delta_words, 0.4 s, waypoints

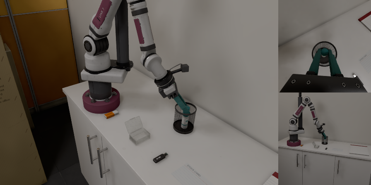R 181 498 701, 58 82 -2, -3 0 -100, 23. Camera 588, 0 52 86, 100 0 0

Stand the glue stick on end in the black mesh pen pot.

R up 1 tipaway 0 open 15
